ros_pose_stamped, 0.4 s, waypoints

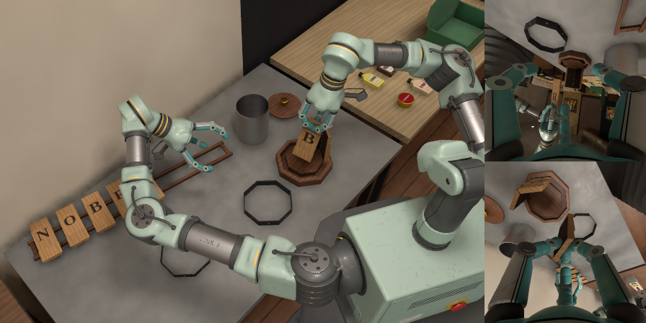R 448 49 259, 3 17 -98, -73 68 10, 4, tips 0 -14 146, 4 5 145, -7 5 143. L 508 320 190, -15 -71 -68, 81 31 -50, 95, tips 0 55 147, 48 -28 147, -48 -28 147. Base. Camera -250 421 1131, 59 -14 -80, -28 -96 -3
right_pose: {position: {x: 0.4484, y: 0.0494, z: 0.2592}, orientation: {x: -0.393, y: 0.915, z: 0.074, w: 0.049}}
right_gripper: {position: 0.0038}
right_thumb: {thumb_x: 0.0000, thumb_y: -0.0139, thumb_z: 0.1462}
right_index: {index_x: 0.0036, index_y: 0.0054, index_z: 0.1455}
right_middle: {middle_x: -0.0074, middle_y: 0.0054, middle_z: 0.1434}
left_pose: {position: {x: 0.5079, y: 0.3200, z: 0.1899}, orientation: {x: 0.451, y: 0.799, z: -0.379, w: 0.120}}
left_gripper: {position: 0.0946}
left_thumb: {thumb_x: 0.0000, thumb_y: 0.0551, thumb_z: 0.1467}
left_index: {index_x: 0.0480, index_y: -0.0278, index_z: 0.1467}
left_middle: {middle_x: -0.0478, middle_y: -0.0278, middle_z: 0.1467}
base: {forward: 0.0000, left: 0.0000, turn_left: 0.000}

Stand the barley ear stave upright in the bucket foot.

right_pose: {position: {x: 0.4351, y: -0.0030, z: 0.2246}, orientation: {x: -0.764, y: 0.645, z: 0.022, w: 0.026}}
right_gripper: {position: 0.0021}
right_thumb: {thumb_x: 0.0000, thumb_y: 0.0041, thumb_z: 0.1362}
right_index: {index_x: -0.0114, index_y: -0.0096, index_z: 0.1324}
right_middle: {middle_x: 0.0073, middle_y: -0.0044, middle_z: 0.1334}
left_pose: {position: {x: 0.5354, y: 0.4261, z: 0.1417}, orientation: {x: 0.137, y: 0.973, z: -0.184, w: -0.004}}
left_gripper: {position: 0.0942}
left_thumb: {thumb_x: 0.0000, thumb_y: 0.0551, thumb_z: 0.1470}
left_index: {index_x: 0.0478, index_y: -0.0276, index_z: 0.1467}
left_middle: {middle_x: -0.0475, middle_y: -0.0276, middle_z: 0.1467}
base: {forward: 0.0001, left: 0.0000, turn_left: 0.000}
